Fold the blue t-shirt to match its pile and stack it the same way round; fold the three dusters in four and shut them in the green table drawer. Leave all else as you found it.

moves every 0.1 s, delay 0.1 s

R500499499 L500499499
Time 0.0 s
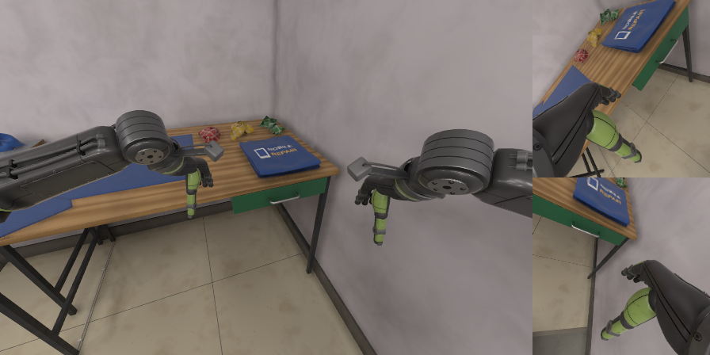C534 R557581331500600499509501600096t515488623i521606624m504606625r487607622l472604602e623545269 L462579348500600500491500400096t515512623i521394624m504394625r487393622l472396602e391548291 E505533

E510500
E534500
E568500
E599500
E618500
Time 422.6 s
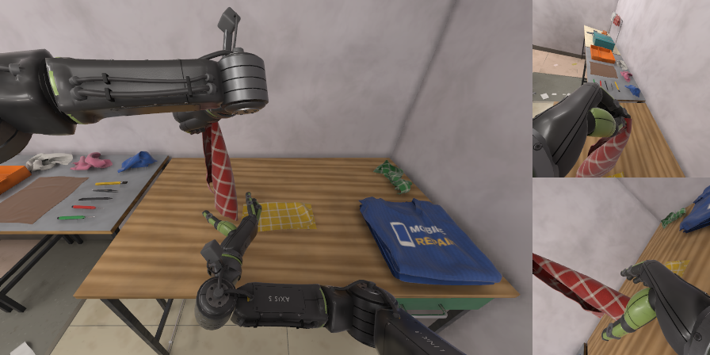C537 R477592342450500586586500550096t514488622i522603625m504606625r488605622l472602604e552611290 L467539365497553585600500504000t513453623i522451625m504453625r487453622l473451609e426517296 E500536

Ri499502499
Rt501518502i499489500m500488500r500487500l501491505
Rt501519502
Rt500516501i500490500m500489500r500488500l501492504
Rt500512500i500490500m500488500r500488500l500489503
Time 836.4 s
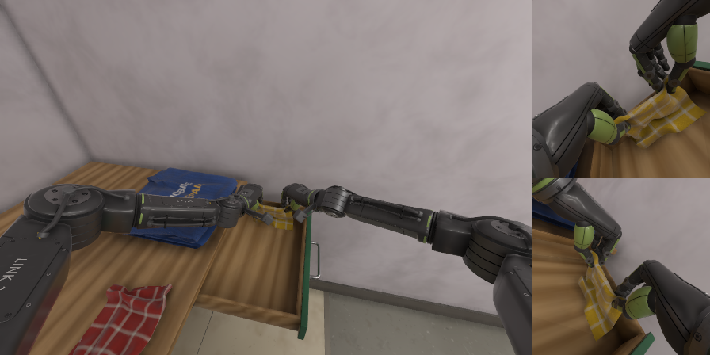C537 R517630377475593528448463577000t516536625i521550626m507551626r487547622l473549609e599575296 L496628381515590541470544415000t516465623i521452625m503454624r488453622l472451610e420563306 E500536

R496515480 L496515480e493509496
R497514480 L496514480
R497513481 L496513481
R496512481 L496513482
R496511482 L496511482
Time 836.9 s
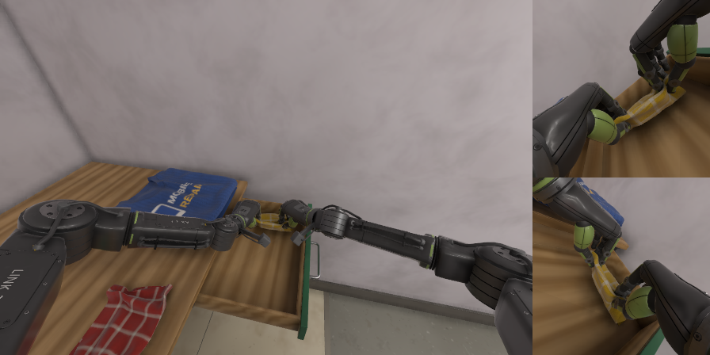C537 R515638367475593528448463577000t516536625i521550626m507551626r487547622l473549609e601585291 L494637371515590541470544415000t516465623i521452625m503454624r488453622l472451610e416570303 E500536

R496511483 L496510482
R496509484501500500500 L496509484
R497507486 L497507487
R498505490 L498504490e498500499
R499502495 L499502494e500499500
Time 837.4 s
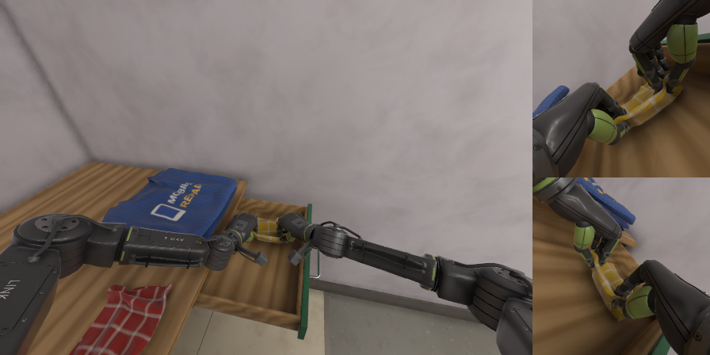C537 R513644358475592528448462576000t516536625i521550626m507551626r487547622l473549609e603593286 L492643363515590541470544415000t516465623i521452625m503454624r488453622l472451610e412575301 E500536

hold
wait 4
L499499500
R499499499
hold
hold
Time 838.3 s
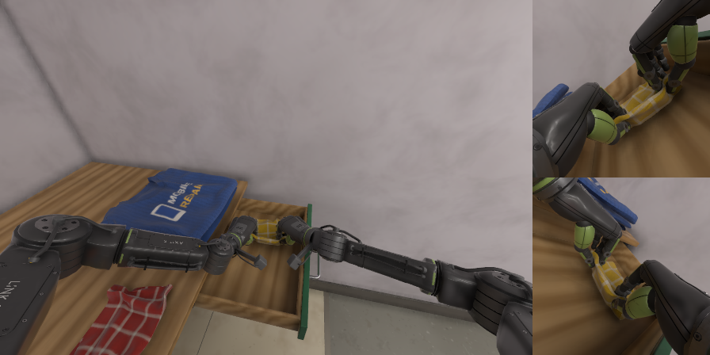C537 R513645357474592528448462576000t516536625i521550626m507551626r487547622l473549609e602594286 L492644361515590541470544415000t515465623i521452625m503454624r488453622l472451610e412575301 E500536

L499499499
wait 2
R500500498 L499500498
R500502497 L499502497
R500503496 L499503496
R499503495 L499503496
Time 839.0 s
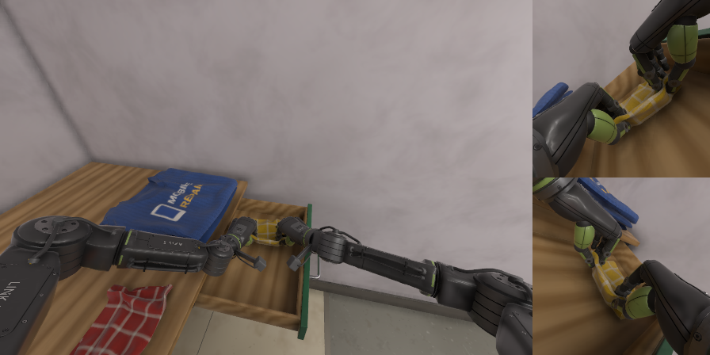C537 R513646357474592528448462576000t516536625i521550626m507551626r487547622l473549609e602594285 L492645361515590541470544415000t516465623i521452625m503454624r488453622l472451610e412575300 E500536

R499504495 L499503496
R499504496 L499503496
R500503497 L499503496
R500501498
hold
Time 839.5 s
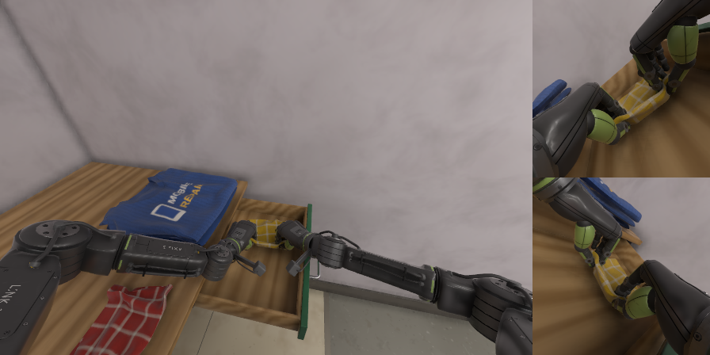C537 R512648355474592528448462576000t516536625i521550626m507551626r487547622l473549609e602596284 L491647359515590541470544415000t516465623i521452625m503454624r488453622l472451610e411577300 E500536

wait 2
Rt505538480i497478489m498490494r500502500l499502500 Lt504466483i497520490m502507496r500498500l500498500
R500499498t502520491i499497498m498501497r500508500l497510501 L499500499t502483493i499504497m501496499r499489501l498490501
Rt500496499i500513500m498515500r499518501l498519501 L499500498t500504500i500485501m500481502r499482500l499477501
Rt500486500i500518500m499513500r500520500l500519500 Lt499512501i500479500m501478501r500481500l500477500
Rt499481501i499518499m499516501l502512499 Lt499517502i500479499m501482500l503491499
Rt499488501i500510499m500508500r501507499l501507499 Lt500511502i500489500m501491500r501493500l502496499
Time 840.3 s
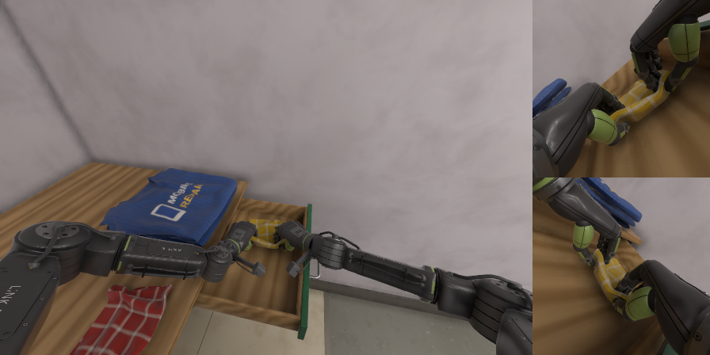C537 R512648355474592528448462576013t516534623i521561626m504563625r487564622l470566610e602596284 L491647359515590541470544415013t515467623i521439626m503438626r487437622l471431611e411577299 E500536

Rt500497500m500504500l501504499 Lt500504500i500497500
Ri500499500
R499499499 L500499498t500502500i500501500
R499498497 L500498497i500501500
R499498495 L499498496t500502501
